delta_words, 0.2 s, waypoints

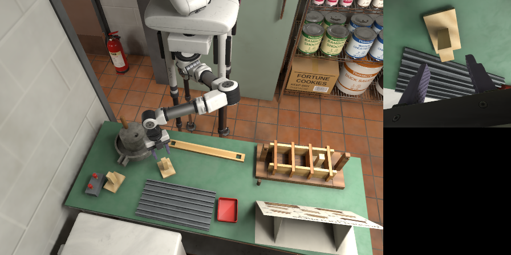R -218 1181 680, 11 97 -20, 91 -1 41, 54. Base. Camera 1321, -5 82 57, 100 6 0

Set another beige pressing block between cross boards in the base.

R down 2 tipaway 0 B500500500
